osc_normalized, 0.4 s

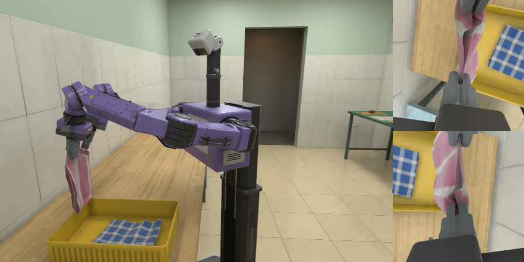R 588 -30 336, 41 17 -90, 90 -23 37, 3. L 634 63 338, 16 -25 -95, -85 46 -27, 4. Base. Camera 614 977 616, -43 -87 -24, -90 44 -1

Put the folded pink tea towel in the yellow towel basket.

[0.025, 0.038, -0.093, -0.018, -0.006, -0.015, 1.00, 0.024, 0.037, -0.092, -0.008, -0.016, -0.004, 0.98, 0.000, 0.000, 0.000]
